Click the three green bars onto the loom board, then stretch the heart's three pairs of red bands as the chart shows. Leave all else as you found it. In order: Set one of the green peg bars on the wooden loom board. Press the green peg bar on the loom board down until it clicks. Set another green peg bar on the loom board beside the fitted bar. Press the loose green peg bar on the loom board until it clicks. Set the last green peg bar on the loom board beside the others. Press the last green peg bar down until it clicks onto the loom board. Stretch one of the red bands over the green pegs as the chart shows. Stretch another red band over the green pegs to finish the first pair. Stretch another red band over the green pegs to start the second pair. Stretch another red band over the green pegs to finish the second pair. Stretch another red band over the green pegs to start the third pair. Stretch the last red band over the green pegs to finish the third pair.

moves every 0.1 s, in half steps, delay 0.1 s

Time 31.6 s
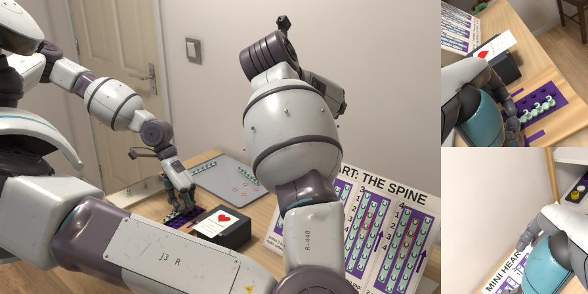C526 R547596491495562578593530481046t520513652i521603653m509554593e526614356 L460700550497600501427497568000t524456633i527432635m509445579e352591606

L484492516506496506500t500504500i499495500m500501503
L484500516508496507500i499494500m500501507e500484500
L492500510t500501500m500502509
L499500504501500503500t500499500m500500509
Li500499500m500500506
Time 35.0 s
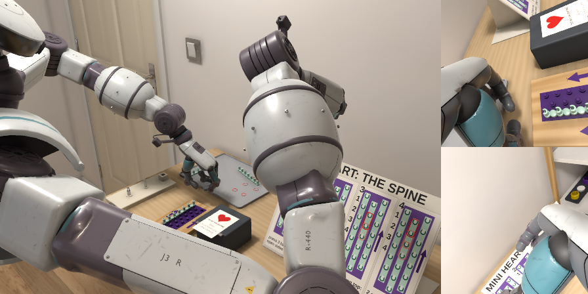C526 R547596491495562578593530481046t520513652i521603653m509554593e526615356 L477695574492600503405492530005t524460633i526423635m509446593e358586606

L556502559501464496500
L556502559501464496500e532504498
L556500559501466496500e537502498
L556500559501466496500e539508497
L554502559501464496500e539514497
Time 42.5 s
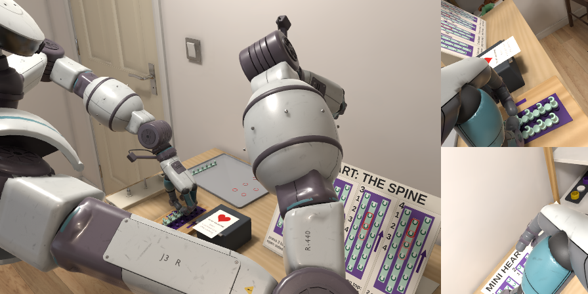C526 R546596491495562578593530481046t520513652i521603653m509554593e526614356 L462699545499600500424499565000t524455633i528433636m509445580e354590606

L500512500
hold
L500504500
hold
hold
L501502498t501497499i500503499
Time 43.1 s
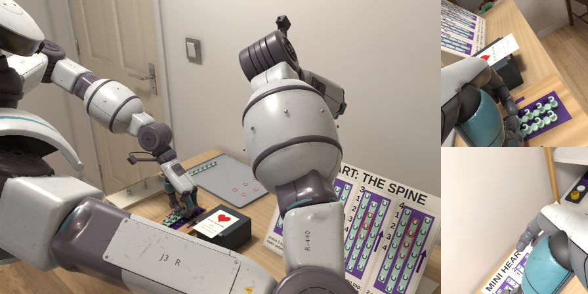C526 R546596491495562578593530481046t520513652i521603653m509554593e526614356 L462700545500600500424499565000t524455633i528433636m509445580e354591606

L503500499t500499500i500501500
L503500499t500501500i500499500
L500498500
L494492504503502503500t500501500i500498500
L488486511506502508500t500502500i500498500
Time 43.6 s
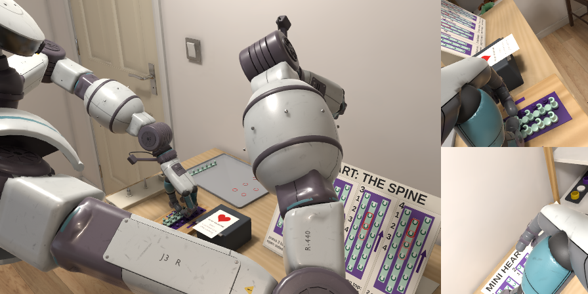C526 R547596491495562578593530481046t520513652i521603653m509554593e526615356 L462700545499600501424499565000t524456633i528432636m509445580e354591606

L484490516507504511500t500505500i499494500m500501503e502480501
L484498516509504510500t500503500i499493500m500501507
L490500509506502506500t500501500i499495500m500501509
Lt500499500m500500508
Lm500500506
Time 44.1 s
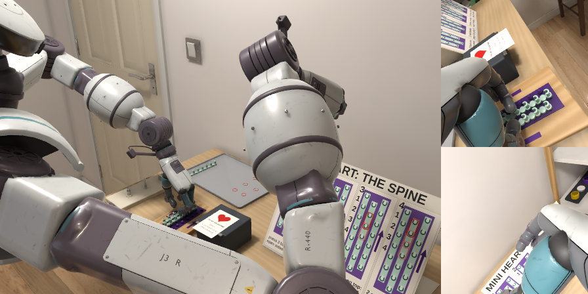C526 R547596491495562578593530481046t520513652i521603653m509554593e526615356 L459698548492599507426490566003t524460633i527425636m509446588e355588606

hold
L500502500
L500506500m500499501
L500512500
L500514500
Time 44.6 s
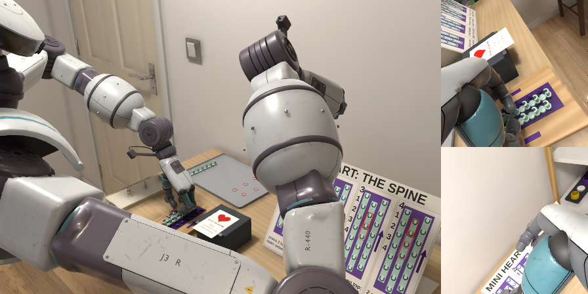C526 R546596491495562578593530481046t520513652i521603653m509554593e526614356 L459699548492599507426490566003t524459633i527425635m509446592e355588606

L497516501i499499501
L497516503
L497518503i499497503
L497518503
L496518505i499496504
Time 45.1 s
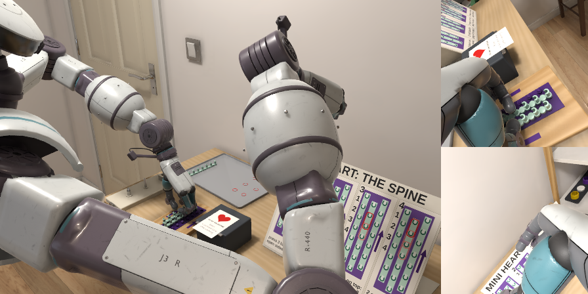C526 R546596491495562578593530481046t520513652i521603653m509554593e526615356 L459700548493600506426491566002t524459633i527427633m509445593e355589606

L494520504i498495505
hold
Li498494506
hold
Li498493507
hold
L501498503500500500500t500501500i497490507
L501484511501500503500i497489507
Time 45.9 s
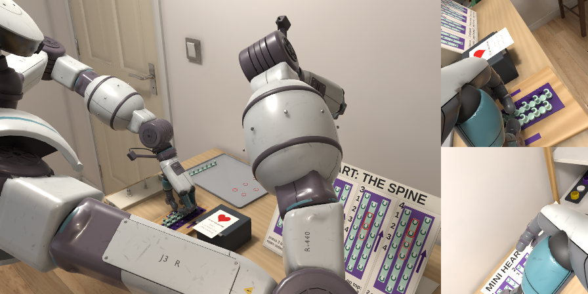C526 R546596491495562578593530481046t520513652i521603653m509554593e526615356 L459700548493600506426491566002t524459633i527427633m509445593e355589606

L500472525i498490505
L506476555502504501500t500501500i499496501
L513486585501504498500i501504496e482500498
L515498598499504497500i501506495e485502499
L518500601497504497500i501506496
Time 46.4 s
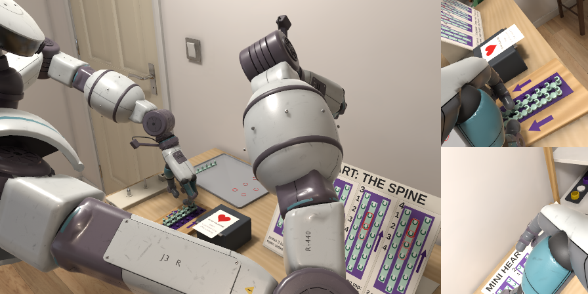C526 R546596491495562578593530481046t520513652i521603653m509554593e526614356 L461694559493600506427491568008t524460633i525417639m509445593e350588606

L516502601496504499500
L516500601498504499500
L516502601501504498500e513510500
L517502599499504497500e521508501
L517500599499504497500
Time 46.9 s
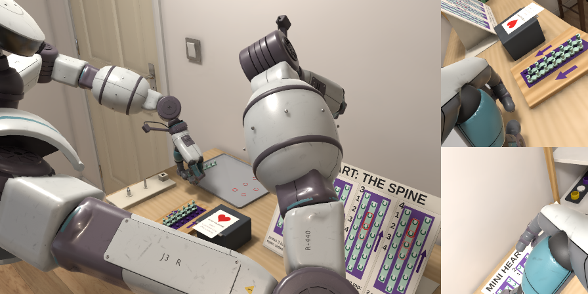C526 R546596491495562578593530481046t520513652i521603653m509554593e526614356 L465694587495600504430494571006t524461633i526423635m509445593e350592606

L517502599499504497500
L516500601501504498500
L516502601501504498500e538512500
L517502599499504497500e549512500
L517504593501504498500
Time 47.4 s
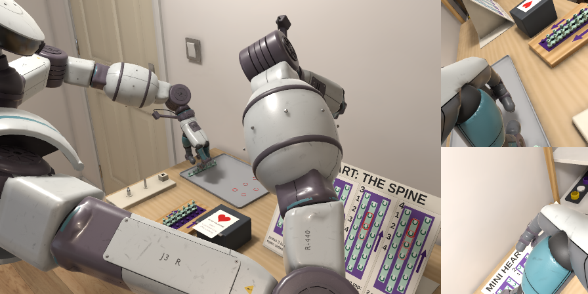C526 R546596491495562578593530481046t520513652i521603653m509554593e526615356 L470694614498600502433497574006t524461633i526423635m509445593e358596606

L513518568
L505534540500502500500
L502524518
hold
L500500500
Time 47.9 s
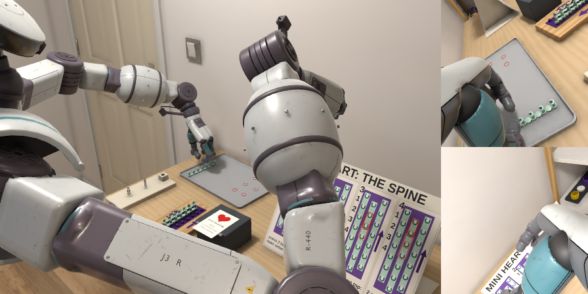C526 R547596491495563578593530481046t520513652i521603653m509554593e526615356 L473699630499600500435499576006t524461633i526423635m509445593e368602605

hold
L500504500
L504516495500498500500
L507528492501496498500
L504532493
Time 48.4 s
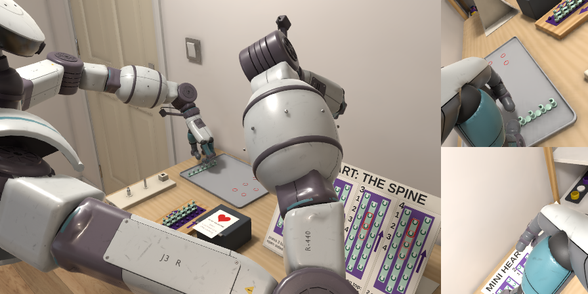C526 R546596491495562578593530481046t520513652i521603653m509554593e526615356 L473700630499600501434499575006t524461633i526423635m509445593e368603605

L503526497e509508499
L501514498
L500504500
hold
Li500502500
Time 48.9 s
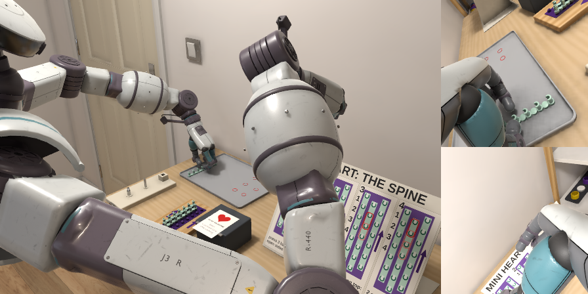C526 R547596491495562578593530481046t520513652i521603653m509554593e526615356 L474706629500600501434499575006t524461633i526423635m509445593e369605605

Lt500497500i500505500
hold
Lt500496500i501505500
Lt500496500i501505500
Li501505500
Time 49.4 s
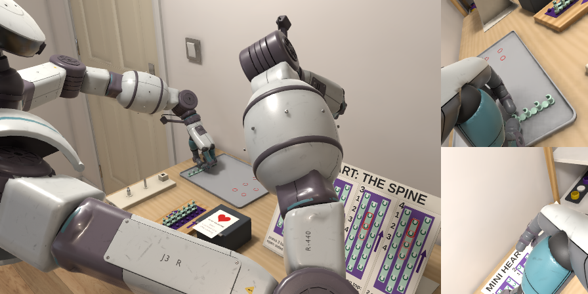C526 R547596491495562578593530481046t520513652i521603653m509554593e526615356 L474706629500600501434499575000t524457633i527429635m509445593e369605605

Lt500496500i500505500
Lt500500499i500501499
Lt500498498i500502498m500500499
Lt501497498m500501496
Li501503499
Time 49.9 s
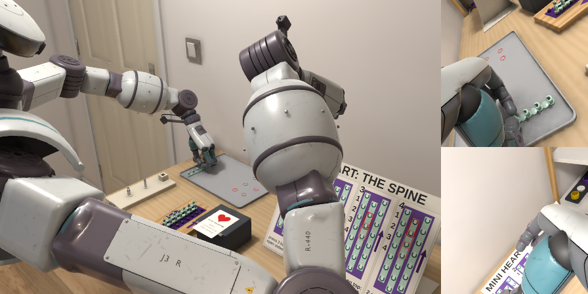C526 R546596491495562578593530481046t520513652i521603653m509554593e526615356 L474706629500600501433499575000t524455633i527432635m509445592e369605605

Lm500500496
Lm500500496
Li500503499
Lt501496499m500500497
L500496500
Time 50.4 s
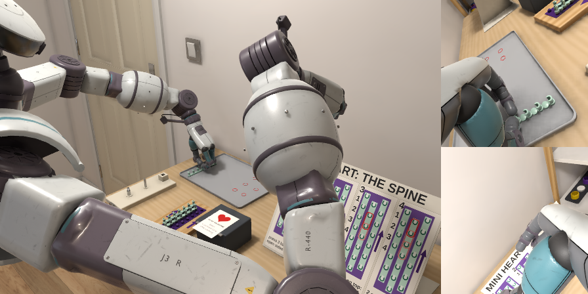C526 R547596491495562578593530481046t520513652i521603653m509554593e526615356 L474706629500600501433499575000t524455633i528432635m509446586e369605605

L499470497
L500444487
L497448453500498500500t501496498i501504498m500499498e465464505
L493470417t501494497i501505498m500499497e454468503
L492484400498496499500e454476503
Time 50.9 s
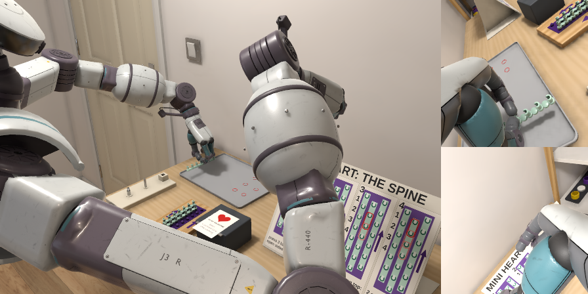C526 R547596491495562578593530481046t520513652i521603653m509554593e526614356 L473696622500600501433499574000t524455634i528433635m509445583e364600606

L491492397497496501500m500500497e457482502
L493492398497496501500e466484501
L493494396498496499500e475484500
L493494398
L492498396500498500500
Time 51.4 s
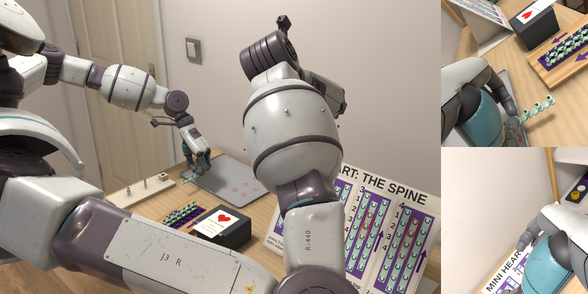C526 R547596491495562578593530481046t520513652i521603653m509554593e526614356 L471694594500600501430499571000t524455634i528433636m509445580e354594606

L491500397499496502500
L493500398498496499500e496486501
L493504398498496499500e508486501
L491506397498496499500i501505497m500499499e515486501
L493504398498496499500
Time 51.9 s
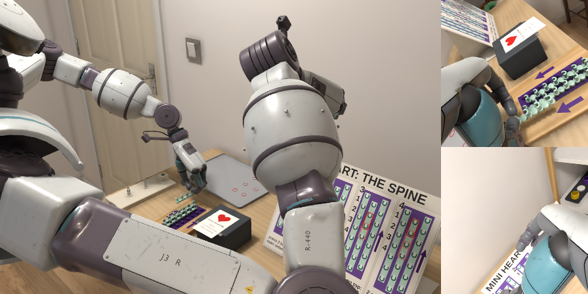C526 R546596491495562578593530481046t520513652i521603653m509554593e526615356 L469695566499600502427498569000t524455634i528433636m509445580e353590606

L493504403
L493506422500498500500e519502500
L494504443e511514499
L498500470498498499500e504512499
L497502490e498510499
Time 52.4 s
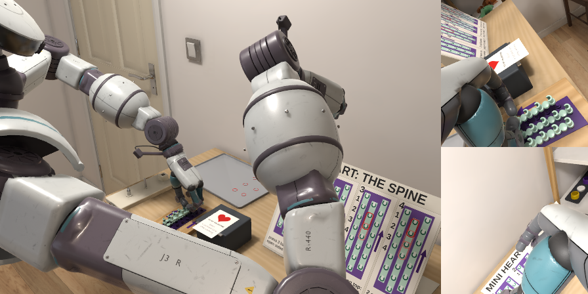C526 R547596491495562578593530481046t520513652i521603653m509554593e526614356 L467696544500600502426499567000t524455634i528433635m509444579e358589606

Le498502499
L500500500
hold
hold
L501504498502502505500
L503508499508504509500
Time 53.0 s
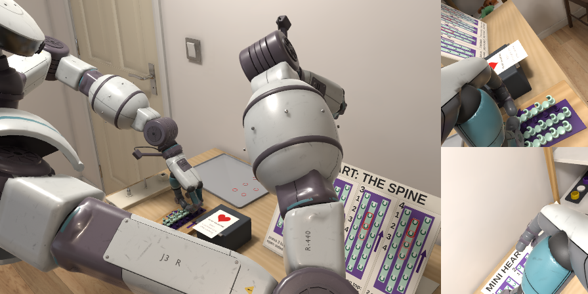C526 R547596491495562578593530481046t520513652i521603653m509554593e526615356 L467696544500600501425499566000t524455634i528433635m509444579e358590606

L503516499
L500522500
L497520501
L499512502
Li500504498
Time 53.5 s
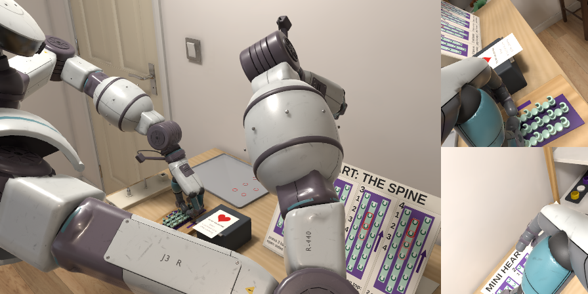C526 R547596491495562578593530481046t520513652i521603653m509554593e526615356 L467700544496600504427494568000t524455634i528433635m509444579e362590606

L500504500t500495498
hold
Lt501494497i501505498
Lt501495498i501504498
L500502500t500498499i500501499
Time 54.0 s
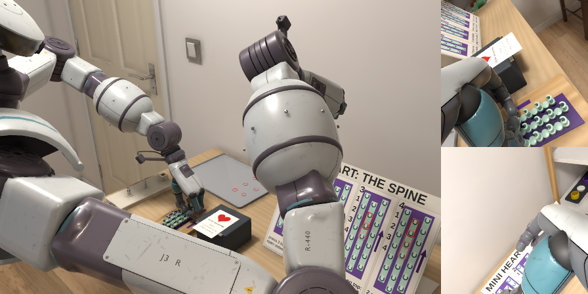C526 R546596491495562578593530481046t520513652i521603653m509554593e526615356 L467700544496600504427494568000t524455633i527433635m509444579e363591606

L503500499t500501500i500499500
hold
L500498500t500501500i500499500
L494490504501498503500t500501500i500498500
L490482509503498503500t500503500i499496500m500500501
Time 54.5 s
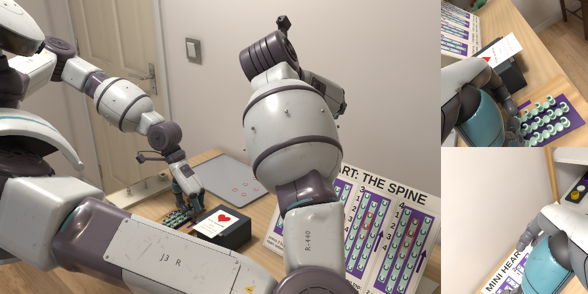C526 R547596491495562578593530481046t520513652i521603653m509554593e526615356 L467700544496600504427494568000t524456633i528432635m509444579e363591606

L487486514502500505500t500504500i499494500m500501506
L483496518504500506500t500502500m500502509
L488502511m500502509
Lt500499500i500499500m499500507
L500500500m499500505
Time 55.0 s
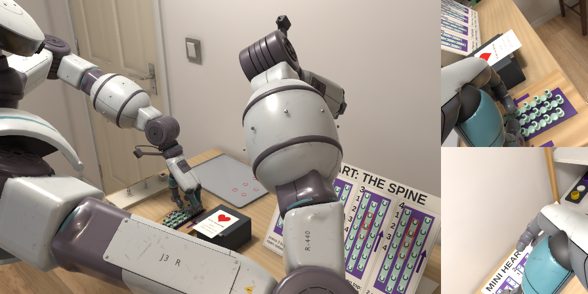C526 R546596491495562578593530481046t520513652i521603653m509554593e526615356 L464697547493599507426490567003t524459633i527426635m509446587e359589606

hold
Lm500500502
hold
L499504502
L499510502
L500514500
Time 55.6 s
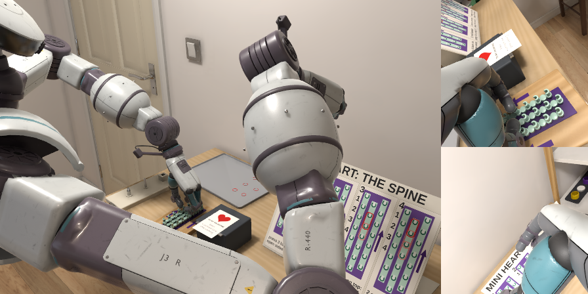C526 R546596491495562578593530481046t520513652i521603653m509554593e526615356 L464698548492599507426489567002t524459634i527425635m508446593e360589606

L500514500
L499516502
L497516501i499498502
L497516503
L497518503i499496504
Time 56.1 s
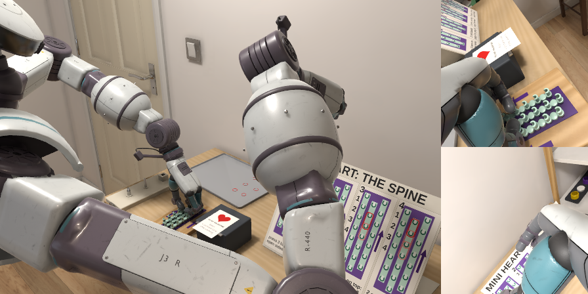C526 R546596491495562578593530481046t520513652i521603653m509554593e526614356 L464699547493600507426490567001t524459634i527427633m508446593e360590606

L497518503501500503500i499496505
L495518502i499495506
L495520502i498494506
hold
Li498492507
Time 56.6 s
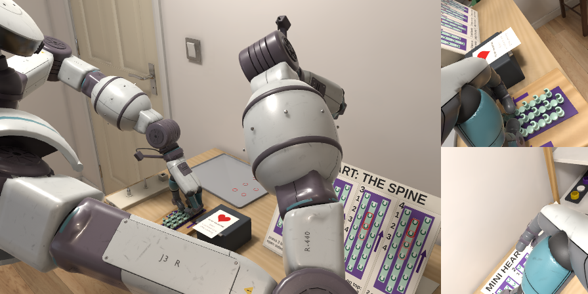C526 R546596491495562578593530481046t520513652i521603653m509554593e526615356 L464700547493600506426491567001t524458634i527428633m508446593e360590606

Li498491507
Li498491508
L506494508501498503500t500499500i499496504
L512480519501496503500t500497499i499499502m500500499
L531478540500488500500t501494498i501504498m500500496
L550486564498478499500t500499500i501502499m500500501e511492499
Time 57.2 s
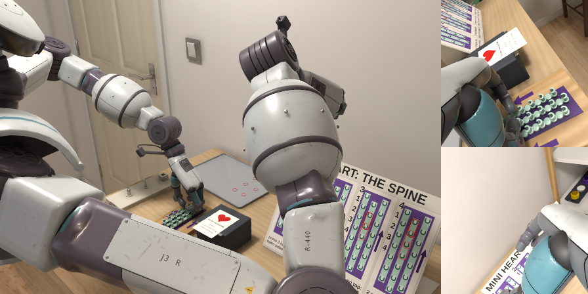C526 R546596491495562578593530481046t520513652i521603653m509554593e526615356 L466697550492600506424490565001t524457633i527426636m508446592e360590606

L566496578496472499500m500500502e523496500
L573500582494472498500e528502499
L571502584494472498500e528506499
L571500584497472497500e530508498
L569502581497472497500e535510497
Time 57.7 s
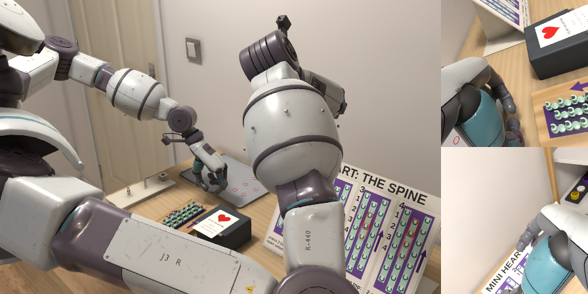C526 R547596491495563578593530481046t520513652i521603653m509554593e526614356 L484696571492600499410494544000t524456633i527427636m508446593e365590606

L569498581497470497500e537508496
L569502583497470497500e542510495
L571500584497472497500e544510494
L569506581495472496500e549514492
L568512578495470496500
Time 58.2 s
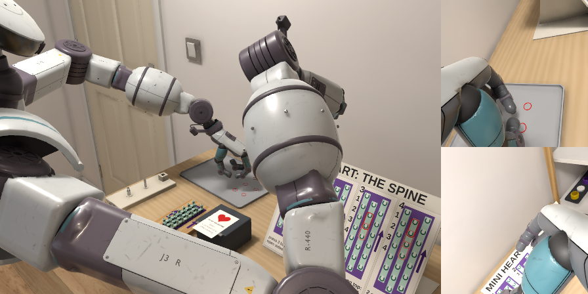C526 R546596491495563578593530481046t520513652i521603653m509554593e526615356 L504696593495600492402496518000t524456633i527427636m508446593e377593605

L553528563499474497500
L530550536
L514544515
L504524506
L500504500501500498500
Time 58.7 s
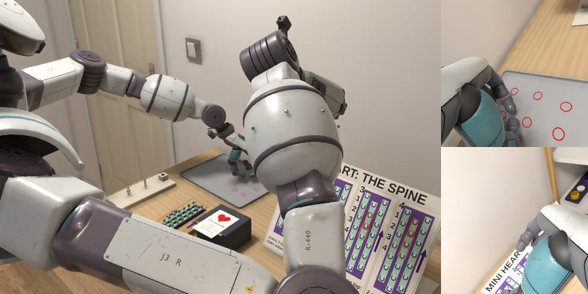C526 R547596491495563578593530481046t520513652i521603653m509554593e526614356 L514704604497599490400498505000t524456633i527427636m508446593e387601602

hold
hold
hold
hold
R499502502
